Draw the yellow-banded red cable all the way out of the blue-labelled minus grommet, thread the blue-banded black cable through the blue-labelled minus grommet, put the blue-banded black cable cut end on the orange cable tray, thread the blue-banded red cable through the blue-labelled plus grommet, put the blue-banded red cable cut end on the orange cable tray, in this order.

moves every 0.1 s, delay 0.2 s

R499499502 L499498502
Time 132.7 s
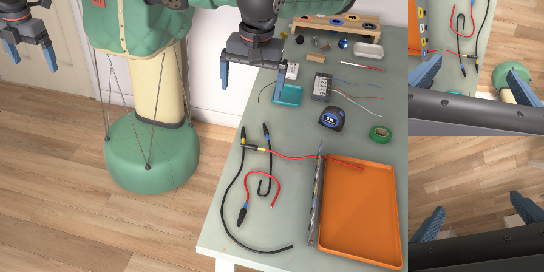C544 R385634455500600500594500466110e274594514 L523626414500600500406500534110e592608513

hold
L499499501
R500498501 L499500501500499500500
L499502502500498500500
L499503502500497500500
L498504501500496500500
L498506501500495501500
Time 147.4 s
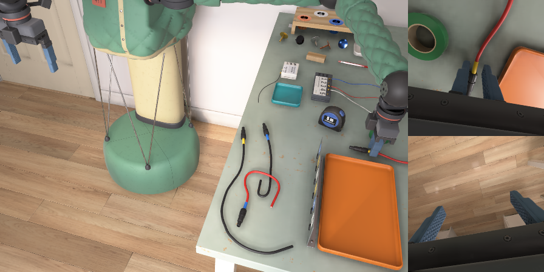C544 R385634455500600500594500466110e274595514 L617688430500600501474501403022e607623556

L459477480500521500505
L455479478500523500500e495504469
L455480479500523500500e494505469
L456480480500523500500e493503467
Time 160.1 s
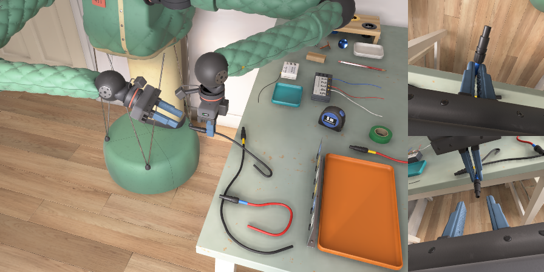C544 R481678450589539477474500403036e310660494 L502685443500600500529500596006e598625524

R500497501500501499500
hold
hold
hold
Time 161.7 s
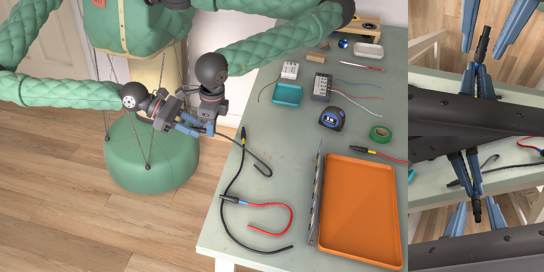C544 R496684445589536473471501404033e325668491 L502685443500600500529500596006e598625524

R499498501 L499498501
R499499501500500500467
Re502495498
hold
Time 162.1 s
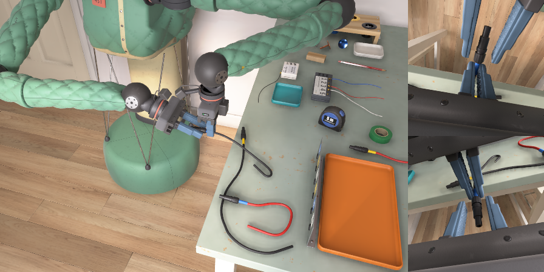C544 R497684445589536473471500404033e325668491 L502685443500600500529500596006e598625524

hold
hold
hold
hold
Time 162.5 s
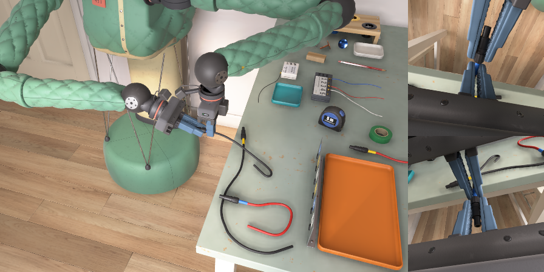C544 R497684445589536473471500404014e325667491 L502685443500600500529500596006e598625524

hold
L500498501499500500516
hold
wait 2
L499494501
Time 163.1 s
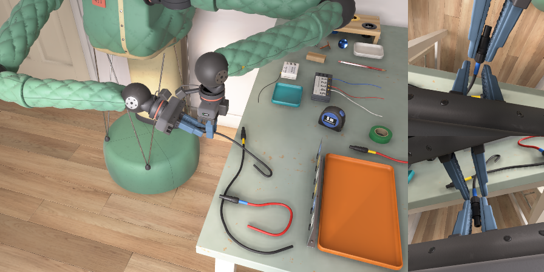C544 R497684445589536473471501404014e325667491 L502684443500600499529500596022e599625524

L500487500
L507482494500502501500
L517481484501504503500
L526484475502506504500
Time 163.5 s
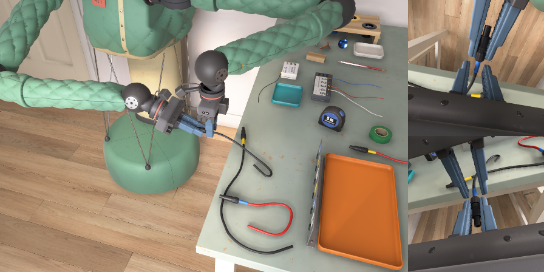C544 R497684445589536473471501404014e325667491 L503681442500600500530501595022e599625525

L532488470501508504500
L534492468501509504500
L534494469502508504500
L533500469502508504500
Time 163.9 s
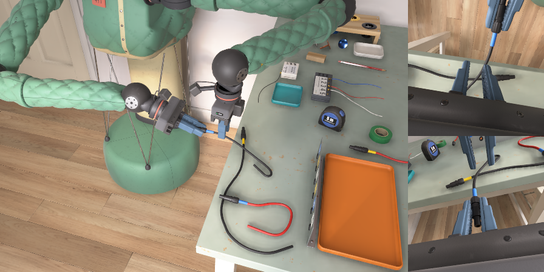C544 R497684445589536473471501404014e325667491 L514676431494600502539500592022e599624526

L533508470501509504500
L531514472501509504500
L528516474502508503500
L523514479501506502500
